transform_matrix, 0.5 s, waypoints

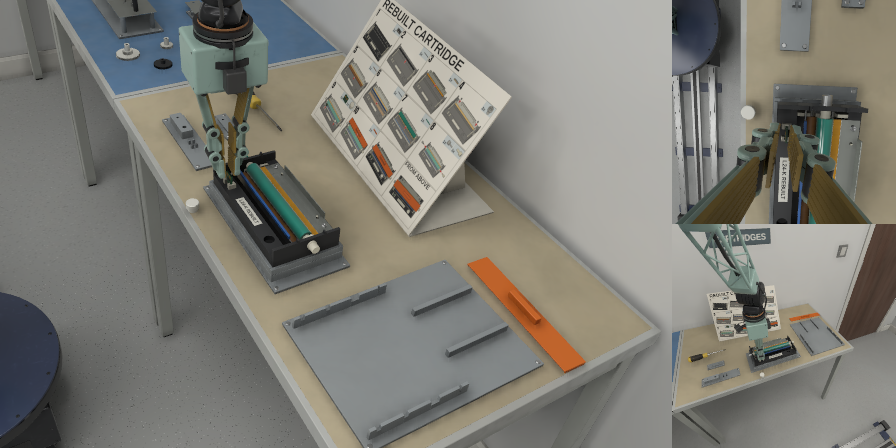R 570 -326 98, 0 0 -100, 100 -9 0, 13. Base. Camera 197 -1220 818, 43 62 -66, 86 -50 8
matrix: 0.089 0.996 -0.001 0.570 0.996 -0.089 -0.003 -0.326 -0.003 -0.001 -1.000 0.098; gripper: 0.013
base: 0.000 0.000 0.000

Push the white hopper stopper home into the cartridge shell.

matrix: 0.742 0.671 0.006 0.539 0.671 -0.742 0.001 -0.318 0.005 0.003 -1.000 0.109; gripper: 0.036
